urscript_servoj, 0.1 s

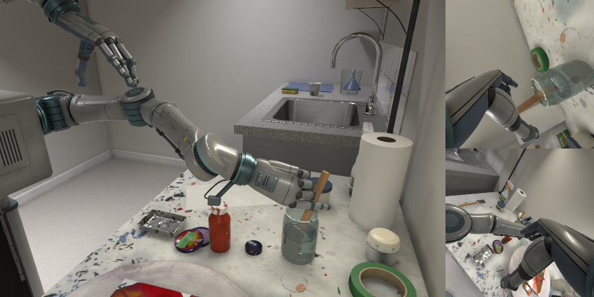R joints 133 13 99 88 67 107 -156, 416 120 388, 0 0 -100, 92 38 0, 93, tips 15 -10 122, 21 103 119, 4 105 123, -13 105 119, -28 101 98. L joints 98 18 71 52 -126 -66 26, 816 231 158, 38 83 -40, -90 43 5, 63, tips 16 9 122, 16 -102 119, 7 -36 86, -8 -31 76, -18 -32 69. Torso joints 708. Camera 916 -322 476, -43 82 -37, 89 46 -2
servoj([2.3235, 0.2350, 1.7324, 1.5390, 1.1658, 1.8735, -2.7218]) # right
rq_move(0) # right
set_thumb([0.015, -0.010, 0.122]) # right
set_index([0.021, 0.103, 0.119]) # right
set_middle([0.004, 0.105, 0.123]) # right
set_ring([-0.013, 0.105, 0.119]) # right
set_little([-0.028, 0.101, 0.098]) # right
servoj([1.7119, 0.3205, 1.2475, 0.9111, -2.2053, -1.1566, 0.4610]) # left
rq_move(82) # left
set_thumb([0.016, 0.009, 0.122]) # left
set_index([0.016, -0.102, 0.119]) # left
set_middle([0.007, -0.036, 0.086]) # left
set_ring([-0.008, -0.031, 0.076]) # left
set_little([-0.018, -0.032, 0.069]) # left
set_torso([0.708])

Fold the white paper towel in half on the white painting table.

servoj([1.7141, 0.3215, 1.2480, 0.9163, -2.2034, -1.1615, 0.4630]) # left
rq_move(105) # left
set_thumb([0.015, 0.001, 0.122]) # left
set_index([0.015, -0.096, 0.121]) # left
set_middle([0.006, -0.036, 0.086]) # left
set_ring([-0.009, -0.031, 0.077]) # left
set_little([-0.017, -0.032, 0.069]) # left
